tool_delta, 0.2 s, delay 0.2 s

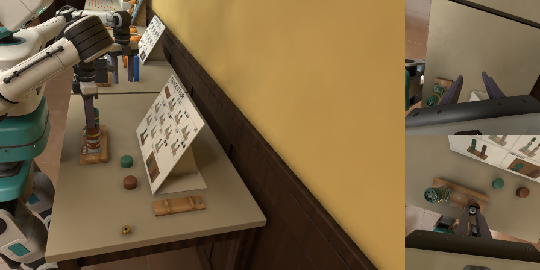R -344 552 939, 0 100 0, 47 0 -88, 18. L -300 510 1272, 0 100 0, 76 0 65, 58. Base. Camera 693, 6 51 86, 99 -11 0

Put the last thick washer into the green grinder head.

R500501497500500499512 B500500500
